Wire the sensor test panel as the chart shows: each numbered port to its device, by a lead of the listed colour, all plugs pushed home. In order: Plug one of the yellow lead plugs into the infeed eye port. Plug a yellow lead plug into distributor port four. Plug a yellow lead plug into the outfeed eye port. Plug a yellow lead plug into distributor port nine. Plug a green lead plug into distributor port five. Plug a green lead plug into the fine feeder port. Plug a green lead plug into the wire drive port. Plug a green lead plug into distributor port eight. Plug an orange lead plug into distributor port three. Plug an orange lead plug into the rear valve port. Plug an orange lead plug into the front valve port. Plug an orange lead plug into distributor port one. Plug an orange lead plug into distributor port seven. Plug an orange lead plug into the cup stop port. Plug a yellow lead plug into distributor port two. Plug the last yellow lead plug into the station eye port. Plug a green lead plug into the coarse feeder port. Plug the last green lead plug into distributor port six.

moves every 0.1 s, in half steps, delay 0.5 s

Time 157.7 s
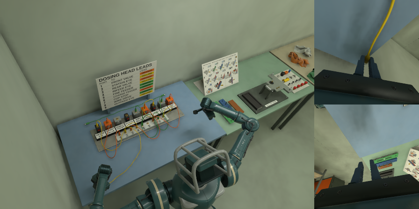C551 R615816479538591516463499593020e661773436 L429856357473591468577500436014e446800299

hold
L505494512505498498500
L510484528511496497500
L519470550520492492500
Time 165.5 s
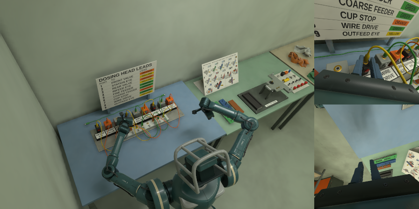C551 R612816480538591517460499592020e658770437 L463843498500543590600499501020e450823374

L441458432469526525500
L430470431463534533500
L425476430459540535500
L424476430458540535500
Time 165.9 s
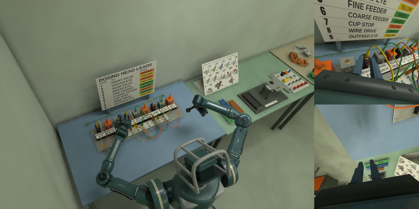C551 R602815487537591520453500588020e648768441 L460833485499543590600500500023e444819363

L425478428457540536500
L424478430456540538500
L422482433456540538500
L419486438457538536500
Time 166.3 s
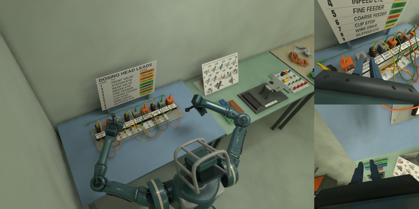C551 R601815487537591520453500588020e647768441 L448823471506560579597515481018e439808354

L417492442457538536500
L414492445456538538500
L414492445456538538500
L414492445458538539500
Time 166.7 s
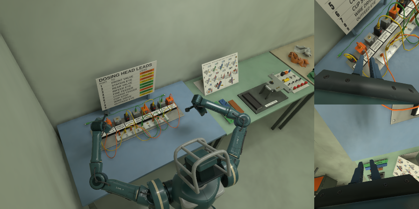C551 R601815487537591520453500588020e647768441 L432818455507583555580528447018e440800356

L415494446459536537500
L422494451462534535500
L439494465470526527500
L458494476478518520500
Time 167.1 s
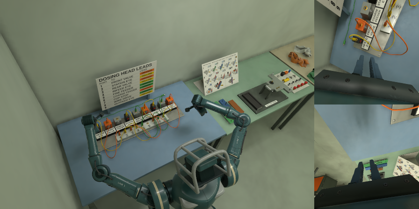C551 R601815487537591520453500588020e647768441 L415815443496597526554524419018e444791364

L480496487
hold
L498500499499500502500
hold
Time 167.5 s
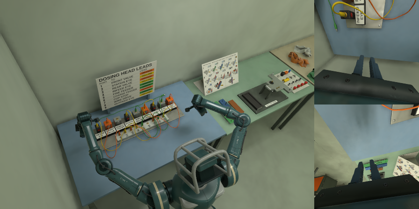C551 R601815487537591520453500588020e647768441 L398814431475597501525507403018e447786370

hold
hold
hold
hold
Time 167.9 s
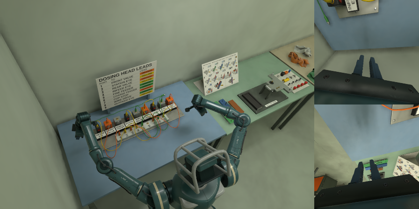C551 R601815487537591520453500588020e647768441 L392813428467594494516500401018e448785370

hold
B504502497
B514509487
R498502504 B528517475
B540523464
B546526459
B544526459
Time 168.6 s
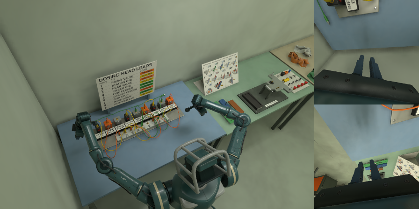C551 R601815487537591520453500588020e647768441 L392813428466594494516500401018e448785370

B538522465
B526515476
B512507489
hold
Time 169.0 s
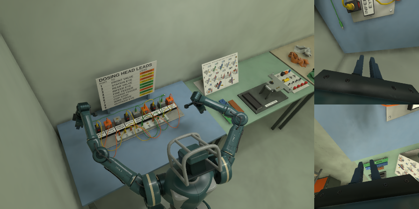C551 R601815494539591517460500592020e644768443 L388813452466594497508500400018e440785386

hold
L500500500
hold
R500500500
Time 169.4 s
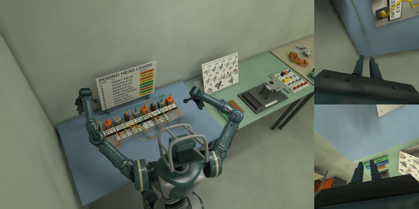C551 R601816502540591513468500595020e639768448 L385813479466594499499499400018e431785411

hold
hold
hold
L501514504500500500513
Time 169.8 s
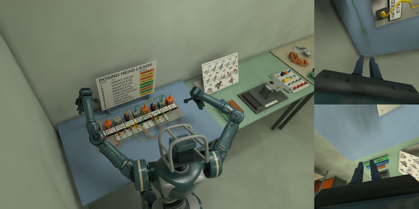C551 R601815501540591514468500595020e639768447 L386813478466594500499499400018e431785412

L500530508
L499554516
L500574521
L501586525
L501592525502498501500
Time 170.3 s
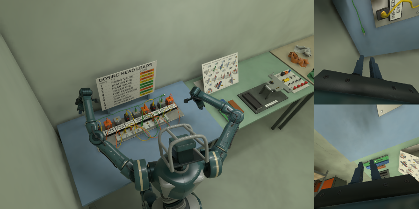C551 R601815501540591514468500595020e639768447 L386813478466594500499499400018e431785412

L499590523
L500586519
L502578515
L500568513
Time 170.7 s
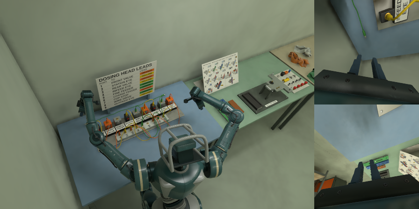C551 R601815501540591514468500595020e639768447 L386823482466594500499499400031e430790413

L500550508
L501532504
L499516502
hold
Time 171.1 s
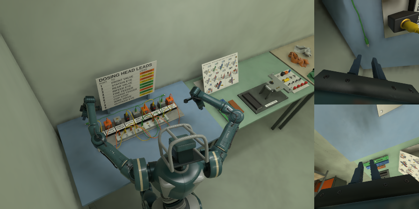C551 R601815501540591514468500595020e639768447 L386843486466594500500500400031e431798416

hold
L500500500
hold
L500500500
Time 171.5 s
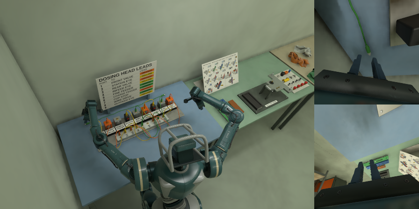C551 R601815501540591514468500595020e639768447 L386854488466594500500500400031e432803418

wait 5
L501500498
hold
hold
hold
L503510499500498500500
L503520497
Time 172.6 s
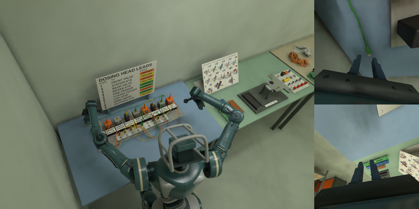C551 R601815501540591514468500595020e639768448 L386855488466594500500500400031e432804418

L501532496499498497500
L501538498
L502534501500498500500
L502524501
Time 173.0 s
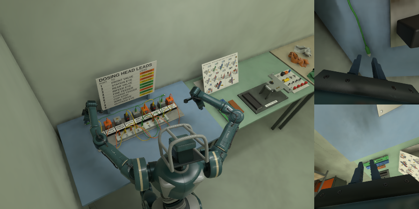C551 R601815501540591514468500595020e639768448 L386855488466594500500500400031e432804417

L500516500
L500510500
L500504500
L500502500
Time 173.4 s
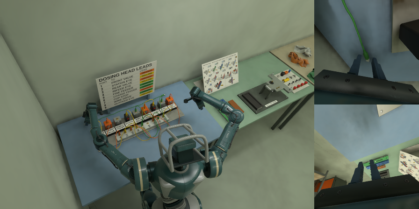C551 R601815501540591514468500595020e639768448 L386862487467594499501500400031e432806418

hold
hold
L500506500
L500508500
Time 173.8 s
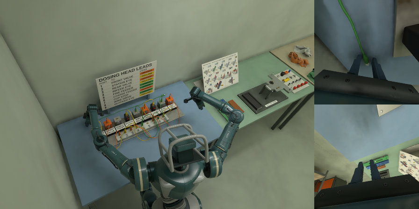C551 R601815501540591514468500595020e639768448 L386865487466594499502500400031e432808418

L500510500
hold
hold
L498508499
L497506501
L496504501
L494502500
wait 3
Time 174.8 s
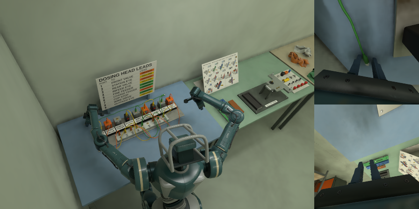C551 R602815501540591514468500595020e639768448 L386865487466594499502500400031e433808418

L498502499500500500480
hold
hold
L499502502
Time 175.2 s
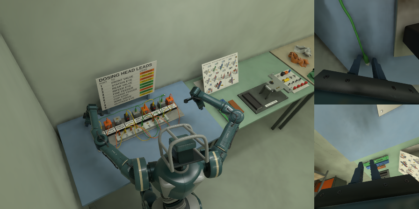C551 R602815501540591514468500595020e639768448 L386865487466594499502500400031e433808418

hold
hold
L499502502500502500497
hold
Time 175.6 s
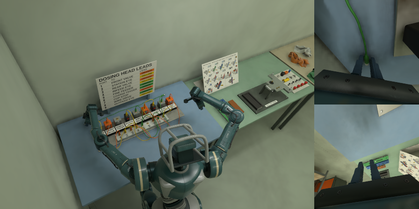C551 R601815501540591514468500595020e639768447 L386865487466594499502500400016e433808418

hold
hold
L500496500
L500488500
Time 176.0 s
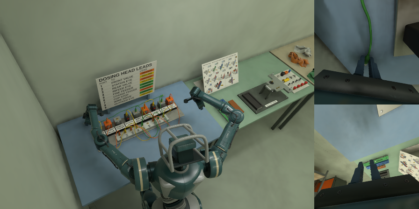C551 R601815501540591514468500595020e639768447 L386865487466594499502500400013e433808418

L498468499
L500444500
L500436500
L498446499
L498464499
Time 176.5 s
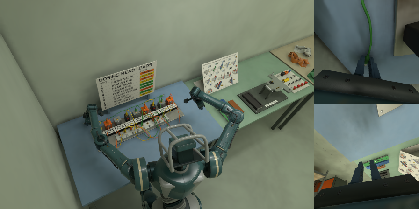C551 R601815501540591514468500595020e639768448 L386864487466594499501499400013e433808418

L500484500
hold
hold
L492486491506498502500
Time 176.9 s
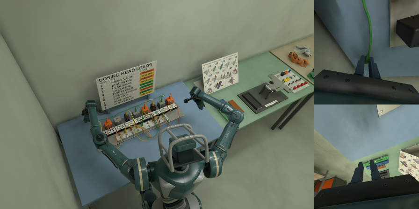C551 R601815501540591514468500595020e639768448 L386853487466594499501500400013e432804418

L481468480510496503500
L463444463517494505500
L452424454523494507500
L441410446527492508500
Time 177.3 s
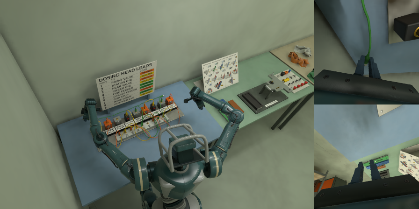C551 R601815501540591514468500595020e639768448 L386850487466594499501500400013e433801418

L440406444529492509500
L439404441529490509500
L439404441529490509500
L443402447531490509500
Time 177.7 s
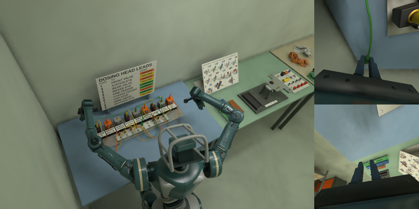C551 R601815501540591514468500595020e639768447 L380841482463593507504509400013e426799410

L452398452531490509500
L464390460532490510500
L477384468534490511500
L484378472536488511500
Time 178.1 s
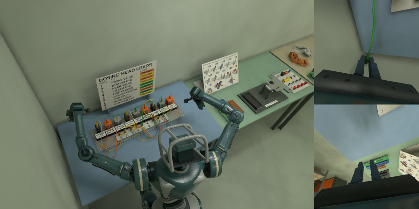C551 R601815501540591514468500595020e639768448 L367821470456587523509530405013e418796392

L489376476538488512500
L488376477538488514500
L488376477536488513500
L490376478538488512500
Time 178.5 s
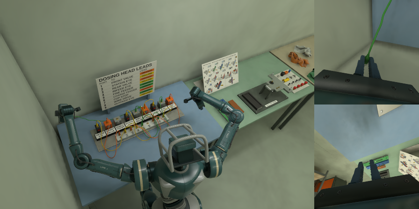C551 R601815501540591514468500595020e639768448 L358798461448576540513553416013e415793380

L491374476538488512500
L489378476538488512500
L489376476538488512500e509466505
L492384479536488511500
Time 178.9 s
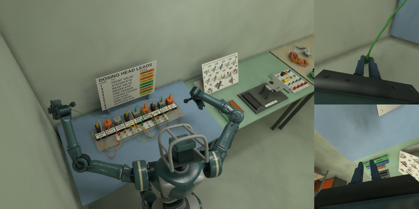C551 R601815501540591514468500595020e639768448 L355772455438558553514574435013e415790376

L493394481534488513500
L496410486530490511500
L502424488527492508500
L507434485525492508500
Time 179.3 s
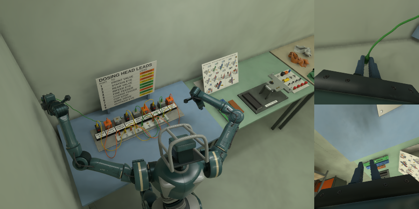C551 R601815501540591514468500595020e639768447 L353745451429536561511591459013e416785377

L510444480521494507500
L519460466515496505500
L531474455509496505500
L540488445
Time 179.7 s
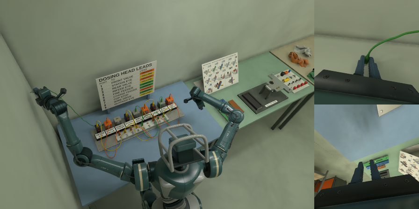C551 R601815501540591514468500595020e639768448 L352724447423516561506598482013e418779379

L549496442502502501500
L558500447500506500500
L567500452498506499500
L571500459498508499500
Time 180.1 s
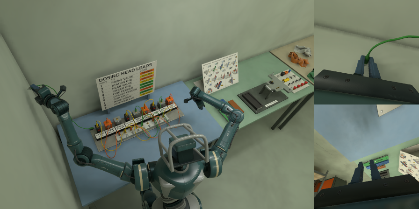C551 R601815501540591514468500595020e639768448 L355714442420505560503600496013e419777379

L569500465500508500500
L554502475500508500500
L536502484499506497500
L517500493
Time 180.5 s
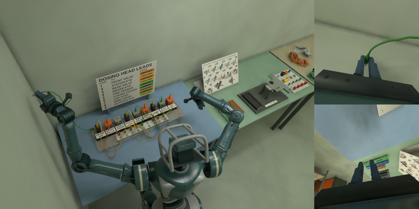C551 R601815501540591514468500595020e639768448 L366712430421503561501600497013e416781372

hold
hold
hold
hold
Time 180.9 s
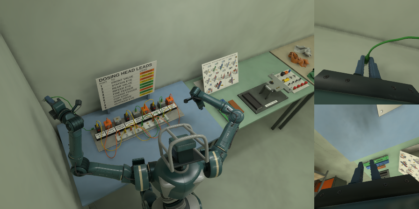C551 R601815501540591514468500595020e639768448 L379712423424503565501600497013e416783368

B498498502
B489493510
B477484522
B466476533
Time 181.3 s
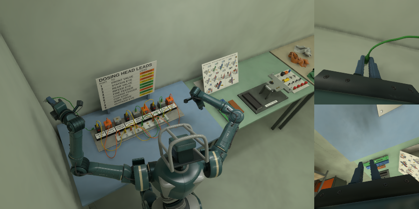C551 R601815501540591514468500595020e639768448 L380712422425504566502600497013e416783368

B460471539
B459470539
B464474535
B475482525
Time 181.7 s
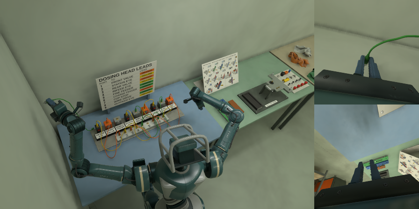C551 R601816500540591514466500594020e640768447 L381713418423504564502600496013e417783365

B488492512
hold
hold
hold
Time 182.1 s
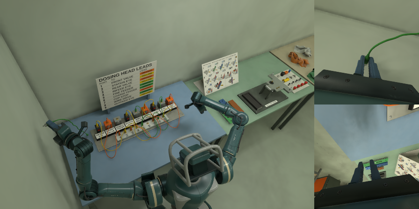C551 R601815491538591519456500590020e645768443 L392712384417504555503600497013e432783338

hold
hold
hold
hold
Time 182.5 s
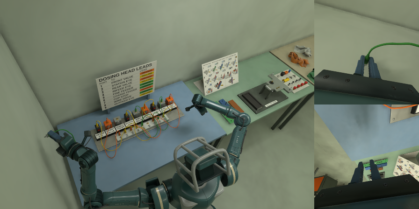C551 R601815489537591520453500588020e648768442 L396712375415504552503600497013e440783326

hold
hold
hold
hold
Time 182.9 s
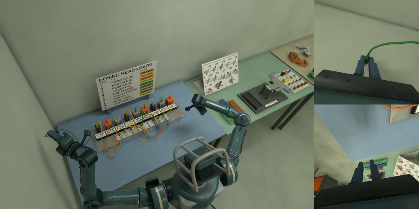C551 R601815489537591520453500588020e647768442 L396712375415504552503600497013e440783327

hold
hold
hold
hold
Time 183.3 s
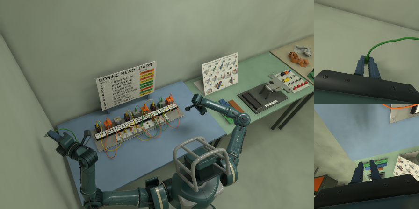C551 R601815489537591520453500588020e647768442 L396712375415504552503600497013e440783327

hold
hold
hold
hold
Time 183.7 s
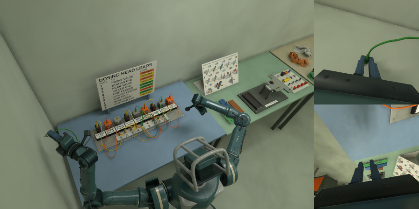C551 R601815489537591520453500588020e647768442 L396712375415504552503600497013e440783327

hold
hold
hold
hold
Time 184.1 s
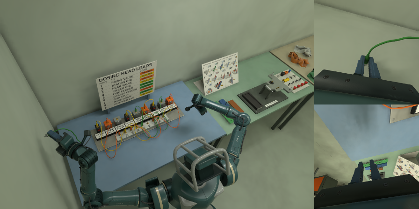C551 R601815489537591520453500588020e647768442 L396712375415504552503600497013e440783327

hold
hold
hold
hold
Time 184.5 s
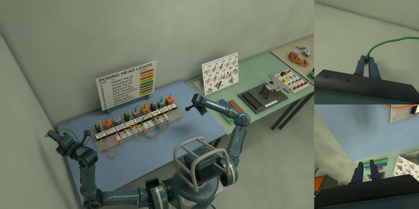C551 R601815489537591520453500588020e647768442 L396712375415504552503600497013e440783327

hold
hold
hold
hold
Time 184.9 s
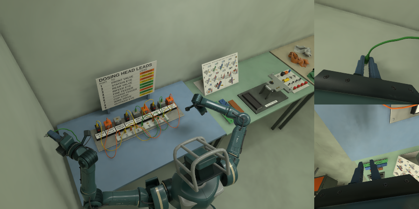C551 R601815489537591520453500588020e647768442 L396712375415504552503600497013e440783327

hold
hold
hold
hold
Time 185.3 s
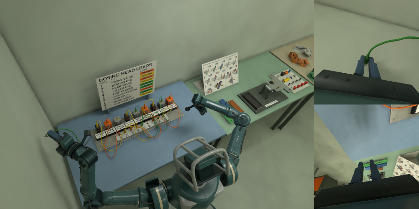C551 R601815489537591520453500588020e647768442 L396712375415504552503600497013e440783327

hold
hold
L514502507501500498500
L534502517501502494500
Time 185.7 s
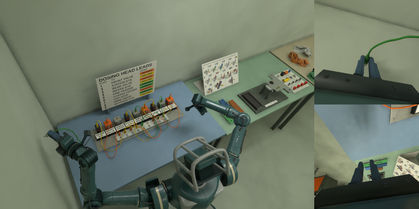C551 R601815489537591520453500588020e647768442 L396712375415504552503600497013e440783327

L560502532503504490500
L583504544505504485500
L598506551504504482500
L602508551504506482500
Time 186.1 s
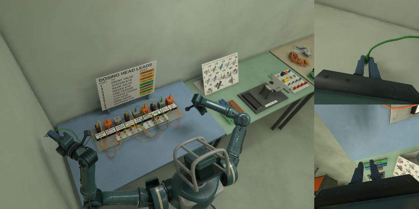C551 R601815489537591520453500588020e647768442 L396712375415504552503600497013e440783327

L600512550505506480500
L596522550506506479500e514466530
L589546549508508475500e510478507
L581570543510508471500e500498500
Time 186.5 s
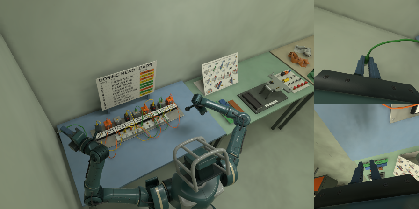C551 R601815489537591520453500588020e647768442 L410713383417510554511599500013e440779331

L572594538510510467500e493516501
L568608538510512462500e487530498
L564612537510512462500
L565612535511512461500
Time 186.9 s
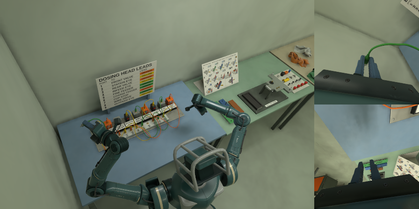C551 R601815489537591520453500588020e647768442 L432717393421519559526597504013e443772339

L566614538513510462500
L566610538512510463500
L567612536510512462500
L567612536511512461500e490536488
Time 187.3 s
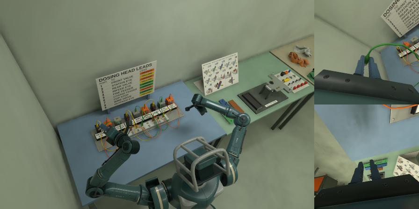C551 R601815489537591520453500588020e647768442 L447737401431531566548587509013e442774338

L562608538512510463500e492534485
L555604543512510463500e494534486
L536598554513510466500
L511586564513508470500
